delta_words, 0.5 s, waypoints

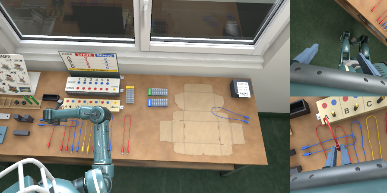R -489 1329 512, 0 96 29, 100 2 -7, 13. L -709 1080 109, 0 100 0, 94 0 34, 110. Base. Camera 2196, 1 89 45, 100 -1 0

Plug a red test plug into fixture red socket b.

R right 55 up 9 away 108 tipaway 31 ccw 2 tipright 3 close 13 L right 0 B500500500
